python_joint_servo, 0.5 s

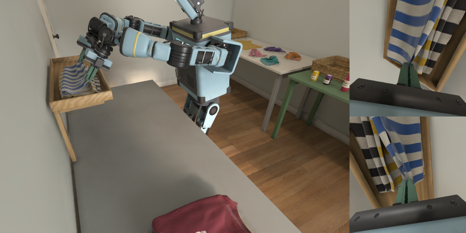R joints 114 13 -95 58 78 -71 -43, 685 -104 1223, 59 0 -80, 80 2 59, 3. L joints 113 24 -91 65 76 -73 -48, 682 186 1227, 59 0 -81, -81 0 -59, 3. Torso joints 515. Base. Camera 715 1144 1611, -36 -75 -56, -90 44 0
right.servo_j([1.995, 0.230, -1.661, 1.011, 1.361, -1.245, -0.756])
right.gripper.move(0.003)
left.servo_j([1.964, 0.427, -1.580, 1.131, 1.321, -1.271, -0.830])
left.gripper.move(0.003)
torso.move(0.515)
base.move(0.000, 0.000, 0.000)

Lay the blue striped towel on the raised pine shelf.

right.servo_j([2.000, 0.219, -1.663, 0.987, 1.419, -1.294, -0.781])
right.gripper.move(0.000)
left.servo_j([1.978, 0.421, -1.600, 1.116, 1.384, -1.304, -0.848])
left.gripper.move(0.000)
